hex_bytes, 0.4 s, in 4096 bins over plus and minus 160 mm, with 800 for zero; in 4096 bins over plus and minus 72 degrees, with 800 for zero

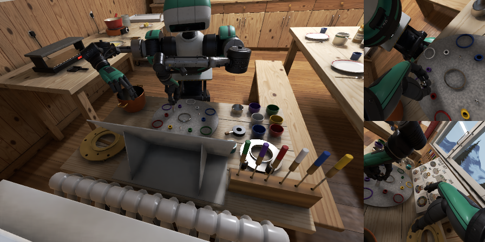R -269 375 607, 20 97 -16, 73 -26 -63, 96, tips 15 -12 123, 23 106 124, 6 106 125, -10 40 67, -21 39 60. L -83 480 685, -13 95 -28, -40 -31 -86, 20, tips 15 -29 124, 24 -65 125, 6 -64 124, -10 -43 56, -22 -41 51. Base. Camera 1261, -5 67 74, 100 7 0

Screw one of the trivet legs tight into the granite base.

800800800800800800000800800800800800800800800800800800800800800800800800800800800800BA27FA8618128027B08028007C3801800800800800800800800800800
